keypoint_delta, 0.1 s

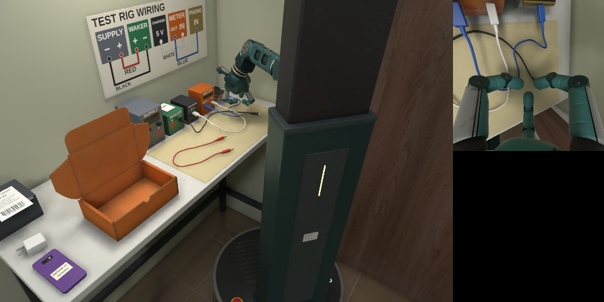R 51 570 1179, 13 89 44, 94 -25 22, 20, tips 0 -18 136, 16 9 136, -16 9 136. Base. Camera 641, -1 57 82, 100 1 0

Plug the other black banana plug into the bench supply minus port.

R496505537552509454544505434t500500500i500499500m500500500
